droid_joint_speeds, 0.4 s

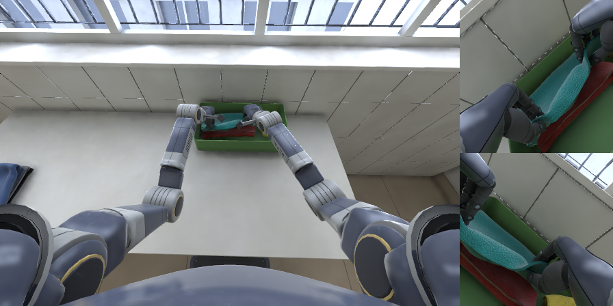R joints 15 37 -44 61 16 -35 14, 678 -79 865, 29 12 -95, 93 23 31, 5, tips 17 35 125, 21 55 127, 4 56 126, -13 48 123, -28 49 109. L joints -9 35 0 63 5 -56 -2, 651 88 867, 8 -7 -99, -98 20 -9, 3, tips 15 -32 125, 22 -50 126, 3 -50 125, -12 -45 121, -28 -49 109. Torso joints 640. Base. Head 0 58. Camera 104 0 1487, 53 0 -85, 0 -100 0

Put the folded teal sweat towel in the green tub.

[0.01, -0.03, 0.00, 0.01, -0.02, 0.02, 0.00, 1.00, 0.000, 0.000, 0.000, 0.000, 0.000, 0.000, 0.000, 0.000, 0.000, 0.000, 0.000, 0.000, 0.000, 0.000, 0.000, -0.01, 0.01, 0.00, -0.02, -0.02, -0.06, 0.02, 1.00, 0.000, 0.000, 0.000, 0.000, 0.000, 0.000, 0.000, 0.000, 0.000, 0.000, 0.000, 0.000, 0.000, 0.000, 0.000, 0.000, 0.000, 0.000, 0.000, 0.00, 0.00]
